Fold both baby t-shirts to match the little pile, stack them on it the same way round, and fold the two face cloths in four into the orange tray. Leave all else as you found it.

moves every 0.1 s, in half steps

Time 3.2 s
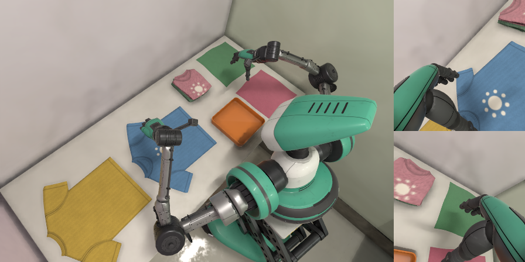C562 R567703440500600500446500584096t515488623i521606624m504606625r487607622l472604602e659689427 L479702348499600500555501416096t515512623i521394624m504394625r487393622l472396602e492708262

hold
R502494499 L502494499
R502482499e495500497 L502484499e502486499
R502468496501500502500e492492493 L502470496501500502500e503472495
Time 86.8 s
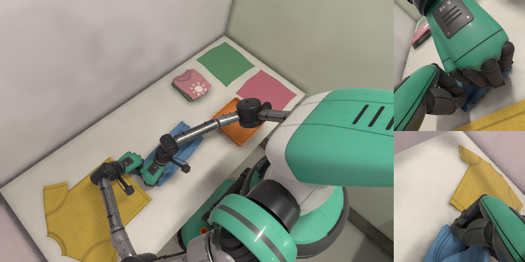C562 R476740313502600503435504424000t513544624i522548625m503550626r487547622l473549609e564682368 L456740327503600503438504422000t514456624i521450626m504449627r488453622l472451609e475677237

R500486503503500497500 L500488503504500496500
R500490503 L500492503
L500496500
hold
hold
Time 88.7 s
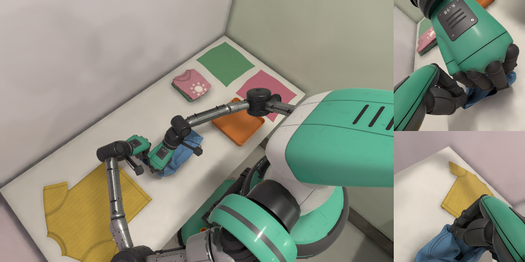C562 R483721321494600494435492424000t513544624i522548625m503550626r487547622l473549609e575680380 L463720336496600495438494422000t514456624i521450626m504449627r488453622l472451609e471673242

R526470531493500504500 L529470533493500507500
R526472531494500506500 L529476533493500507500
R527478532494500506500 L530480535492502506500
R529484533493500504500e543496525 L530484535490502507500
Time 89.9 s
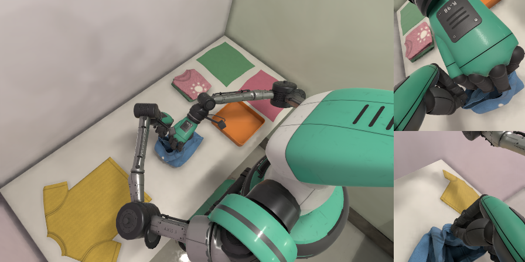C562 R500715342482596479438472427000t513544624i522548625m503550626r487547622l473549609e603681392 L481714358481595476441470425000t513456624i521450626m504449627r488453622l472451609e472673271

R533508538493500507500 L532506536492500509500
R532510536493500507500 L533508535492500509500
R529512533492500506500 L530510535492500509500
R527516532493500504500 L529514533493500507500
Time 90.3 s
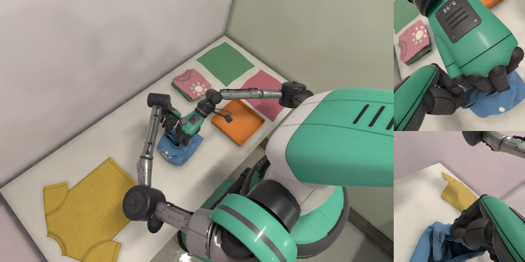C562 R506717350477594473439465429000t513544624i522548625m503550626r487547622l473549609e613682392 L487716365476592470443462428000t513456624i521450626m504449627r488453622l472451609e476672282

R529520531494500506500 L527518532493500507500
R529524531494500506500 L529524531493500507500
R527528529493500507500 L529528531493500507500
R526532528492498506500e525504494 L526530531493500507500
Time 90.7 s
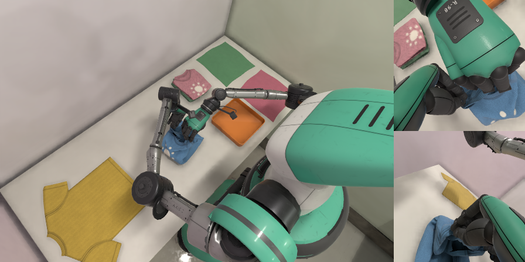C562 R511722356473591469441459431000t513544624i522548625m503550626r487547622l473549609e620683391 L492721372472589465445455430000t513456624i521450626m504449627r488453622l472451609e481671291

R523534528493500504500 L525532529493500507500
R522532526496500504500 L523532528493500507500
R520532522496500504500 L520534525493500507500
R519532521496500504500 L520534522493502507500
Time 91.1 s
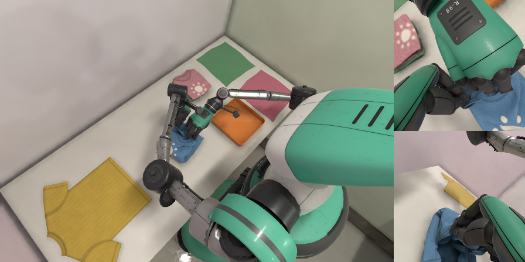C562 R515729361470589465442454433000t513544624i522548625m503550626r487547622l473549609e624685389 L496728377468586459447448433000t513456624i521450626m504449627r488453622l472451609e488671300

R517530517496500504500 L517534519494502506500
R514528514497500503500 L516532518494500506500
R510522513497500503500 L512528514496500504500e526492525
R507518507 L509520508497500503500e516490518
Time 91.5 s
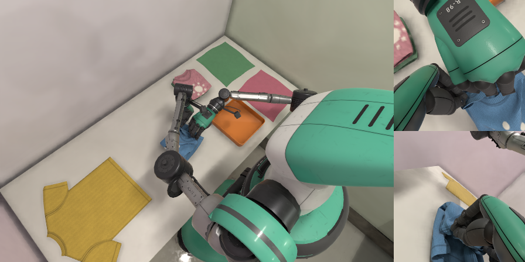C562 R518734364468587462444450434000t513544624i522548625m503550626r487547622l473549609e625687387 L500734381465582455449443436000t513456624i521450626m504449627r488453622l472451609e495671307

R504510504 L503510506
hold
hold
hold
R501500501 L501500501
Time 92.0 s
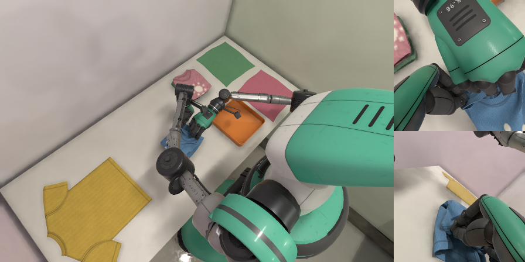C562 R519736365467587462444450434000t513544624i522548625m503550626r487547622l473549609e625687387 L500736382464582455449443436000t513456624i521450626m504449627r488453622l472451609e496670308

R504500504 L504502504499500501500
R510502507499500501500 L509502508e512486514
R513502507 L510502510499500501500e513482518
R514504508499500501500 L510502513499500501500e516484518
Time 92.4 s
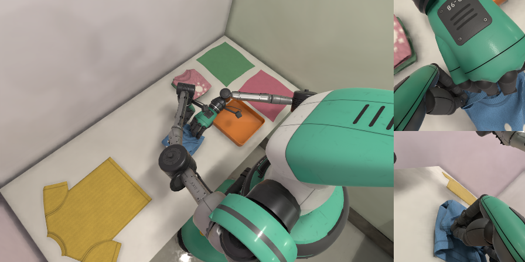C562 R520736366467586462444449434000t513544624i522548625m503550626r487547622l473549609e626687386 L501736383464581454449442437000t513456624i521450626m504449627r488453622l472451609e498668310

R514504511497500500500 L510504513497500503500e522488521
R514504511497500500500 L512504514e526488522
R514504511499500501500 L510504515499500501500e529488519
R516504510499500501500 L512502514499500501500
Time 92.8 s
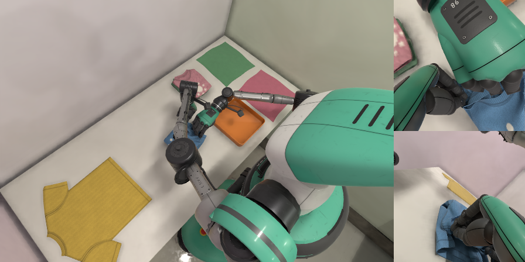C562 R523737368466585460445448435000t513544624i522548625m503550626r487547622l473549609e628686386 L503737386463580453450440438000t513456624i521450626m504449627r488453622l472451609e503665315

R514504508499500501500 L510502510
R510500507 L509502508500500503500
R507500504 L504502507
hold
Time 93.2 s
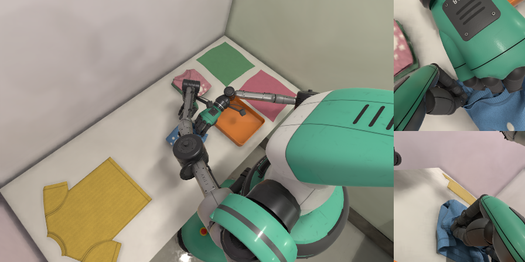C562 R525737370466585460445447435000t513544624i522548625m503550626r487547622l473549609e629686386 L505738388462579452451439438000t513456624i521450626m504449627r488453622l472451609e508664317

R501500501
L500500500
R500500500
hold
Rt504520492 Lt504481492i499512495r500499500
Rt504512495i499496498m501498498r500504500l499504500 Lt503489495i500505498m500503497r499495500l499496500
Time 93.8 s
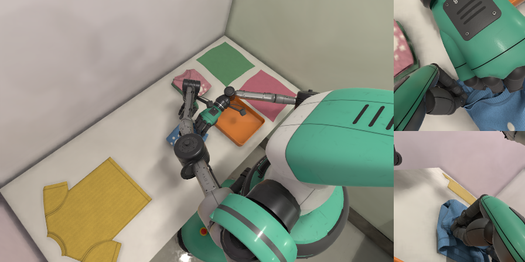C562 R525738370466585460445447435000t513544624i522548625m503550626r487547622l473549609e629686386 L505738388462579452451439438000t513456624i521450626m504449627r488453622l472451609e508664317

Rt503497499i500507500m501508499r500512500l498513501 Lt502504499i500494500m500494498r500491500l499489501
Rt502485501i499515501m501514501r500515500l499516500 Lt502514500i500487500m500488499r499481502l500484500
Rt502483501i500514501m501514500r501510500l500511500 Lt501517501i500488500m500487499r500486501l500488500
Rt501487501i499510500m500509500r500508500l501505499 Lt501513501i500490500m500491500r500491499l501494499
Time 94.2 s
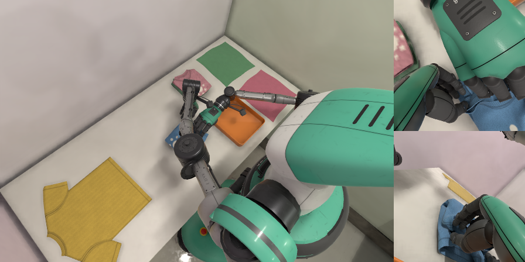C562 R525738370466585460445447435017t515531625i522562626m504564626r488561622l472564610e629686386 L505738388462579452451439438016t515468624i521438626m504437625r487436623l472436610e508664317

Rt500495500l501504500 Ll501496500
Rm500501500 Lt500501500l501497500
Rm500499500l500502500
hold
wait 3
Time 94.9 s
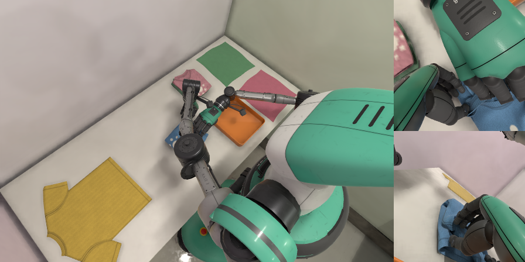C562 R525738370466585460445447435021t515528625i521564625m504564625r487565622l472567609e629686386 L505738388462579452451439438021t515471624i521435626m504435625r487435621l473433610e508664317

R504498504 L504498504
R509498508 L511498508
R516496512 L517496514
R517492514503500497500 L520492517503500497500
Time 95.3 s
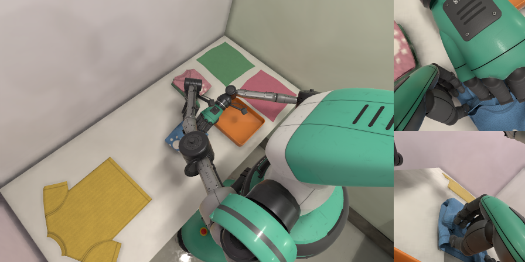C562 R528737372466585460445447435021t515528625i521564625m504564625r487565622l472567609e631686386 L507737390462579452451439438021t515471624i521435626m504435625r487435621l473433610e512663319

R517482514508502491500 L517484517508500491500
R513472510515502487500 L513476515515500487500
R510466504517504486500 L504470507517500486500e433500474
R506462500515506484500 L499466499515500487500e430494472
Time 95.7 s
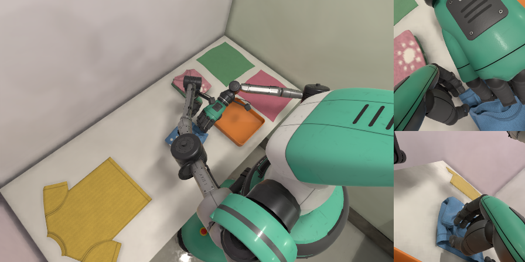C562 R530732374473591470439459432021t515528625i521564625m504564625r487565622l472567609e634680389 L510733393469586461446450432021t515471624i521435626m504435625r487435621l473433610e506663317

R506460497514506486500 L494466492512500487500
R504460496512506487500 L496466490512500487500
R503466494511508488500 L493468490512500487500
R501468493508512489500 L490470490511498488500
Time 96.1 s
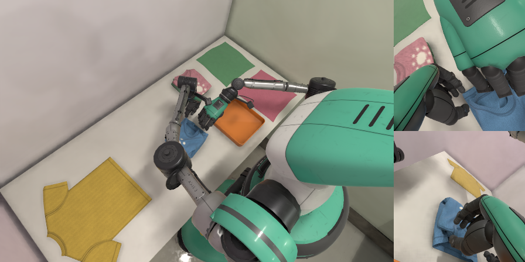C562 R531725374480596480432471432021t515528625i521564625m504564625r487565622l472567609e637674392 L509726392476592470442461428021t515471624i521435626m504435625r487435621l473433610e494663310

R503472494507514490500 L488472489510496490500
R503474494506516491500 L487474488510496493500
R503478494506516491500e511472508 L484476485510496493500
R503478494506516491500 L481478482508498491500
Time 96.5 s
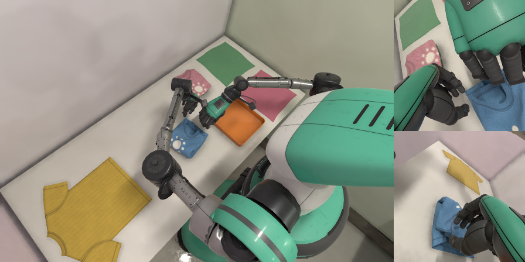C562 R532720373484598486423479439021t515528625i521564625m504564625r487565622l472567609e639669394 L506721389481595476443470424021t515471624i521435626m504435625r487435621l473433610e486664303

R503478494504516493500 L478478479508496491500
R503480491504518493500 L477480478508496491500
R503484491504518493500 L474480475510496493500
R501486493506516491500 L473482474510498493500
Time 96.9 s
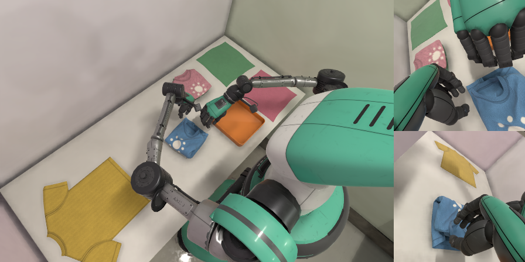C562 R533716372488599491415485449021t515528625i521564625m504564625r487565622l472567609e641665395 L501717385487598483443478421021t515471624i521435626m504435625r487435621l473433610e480665295

R501488493506514494500 L473486474507498493500
R500488492506514494500 L473488476507496493500
R500492494503512494500 L477490481506496494500
R499494496501508496500 L484492485504498496500
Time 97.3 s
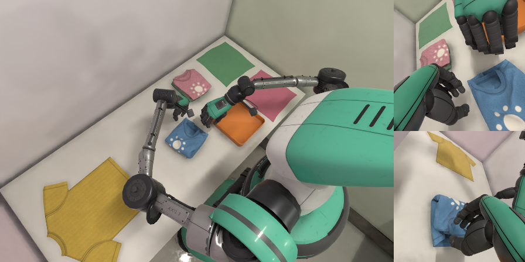C562 R533714371492600495410490457021t515528625i521564625m504564625r487565622l472567609e641664395 L497714380491599487444485419021t515471624i521435626m504435625r487435621l473433610e475666286

R500498497501504499500 L493496490
hold
L500500500
hold
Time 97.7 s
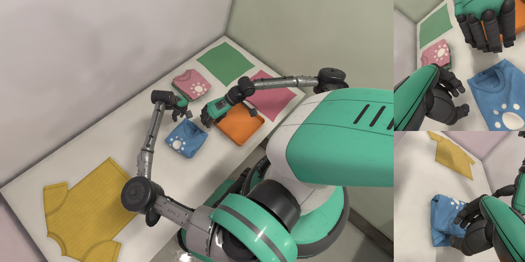C562 R533714371492600496410491457021t515528625i521564625m504564625r487565622l472567609e641664395 L496714379492599488444485419021t515471624i521435626m504435625r487435621l473433610e474666285

R501498501500502500500 L500500500t500503500i500497500m500497500r500497500l500497500
R504496504500506500500 L500500494501500499500
R509490508501512499500 L500500486501502499500r500497500
R513486515500518497500 L500502477503502497500
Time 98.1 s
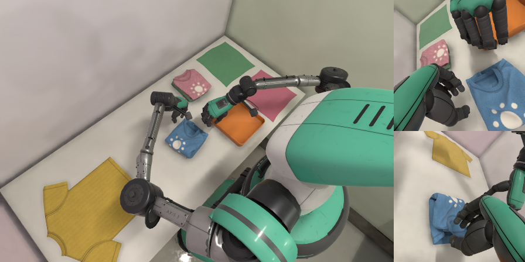C562 R534713372492600497408491463021t515528625i521564625m504564625r487565622l472567609e642663395 L496714378492599488443486419027t515474624i521432626m504432625r487432621l473430610e474667283

R516482521500524497500 L498502473504504499500
R519482527500530497500 L499506469504504499500
R519480529500532497500 L498508468503504497500
R518478534500532497500 L498510468503504497500
